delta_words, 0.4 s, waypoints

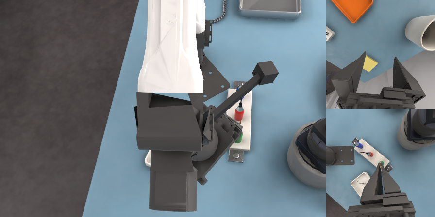R 78 562 329, 38 87 32, 65 0 -76, 4. L 27 511 -167, 4 100 0, 52 -2 -85, 75. Camera 1470, -6 83 55, 100 7 0

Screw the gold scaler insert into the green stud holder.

R left 2 away 4 cw 41 close 4 L right 0 tipaway 0
